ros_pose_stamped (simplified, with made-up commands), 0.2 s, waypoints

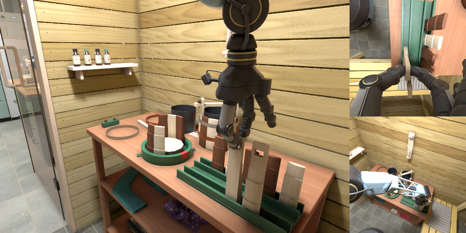R 280 -706 983, 8 -6 -100, 77 -63 9, 4, tips 0 -16 175, 30 118 162, 0 11 177, -30 118 162. Camera -203 -622 1191, 94 14 -31, 14 -99 0
pose: {position: {x: 0.2797, y: -0.7065, z: 0.9832}, orientation: {x: 0.902, y: 0.429, z: 0.022, w: 0.041}}
gripper: {position: 0.0036}
thumb: {thumb_x: 0.0000, thumb_y: -0.0156, thumb_z: 0.1747}
index: {index_x: 0.0303, index_y: 0.1182, index_z: 0.1622}
middle: {middle_x: 0.0000, middle_y: 0.0113, middle_z: 0.1771}
ring: {ring_x: -0.0303, ring_y: 0.1180, ring_z: 0.1623}

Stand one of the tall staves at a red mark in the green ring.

pose: {position: {x: 0.2798, y: -0.7068, z: 1.0049}, orientation: {x: 0.902, y: 0.429, z: 0.022, w: 0.042}}
gripper: {position: 0.0000}
thumb: {thumb_x: 0.0000, thumb_y: -0.0036, thumb_z: 0.1695}
index: {index_x: 0.0303, index_y: 0.1102, index_z: 0.1682}
middle: {middle_x: 0.0000, middle_y: -0.0080, middle_z: 0.1676}
ring: {ring_x: -0.0303, ring_y: 0.1100, ring_z: 0.1683}
